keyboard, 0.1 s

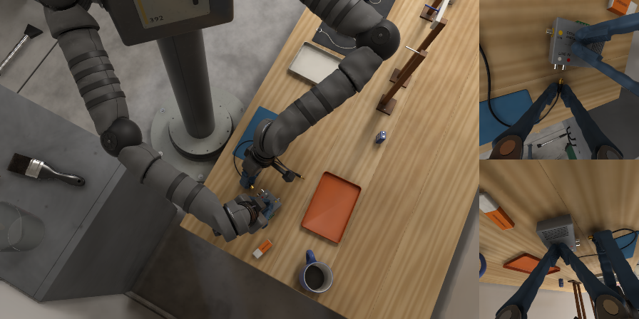R 84 1136 213, 41 86 30, -61 1 79, 0. L 31 1158 293, -23 95 -21, -70 -31 -64, 9. Camera 1182, 1 95 30, 100 -1 0

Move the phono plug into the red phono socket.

L> d3 s3 x8
